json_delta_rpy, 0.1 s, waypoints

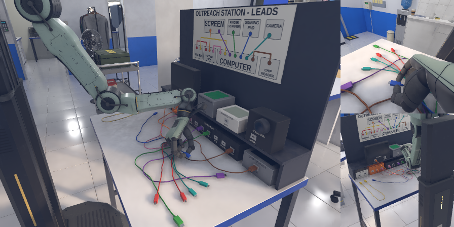R 513 -285 33, 15 -43 -89, -97 -25 -5, 1, tips 21 40 128, 24 67 131, 8 53 76, -13 50 69. Camera 172 -937 566, 35 84 -42, 92 -39 -1

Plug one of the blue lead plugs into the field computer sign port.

{"arm": {"position": {"x": 14.7, "y": 6.7, "z": 4.0}, "rotation": {"roll": -0.2, "pitch": 0.1, "yaw": 7.5}, "thumb": {"thumb_x": 2.1, "thumb_y": 11.1, "thumb_z": -5.1}, "index": {"index_x": 2.0, "index_y": -11.1, "index_z": -6.2}, "middle": {"middle_x": 0.0, "middle_y": 1.2, "middle_z": -1.4}, "ring": {"ring_x": 0.0, "ring_y": -0.3, "ring_z": 0.3}}}
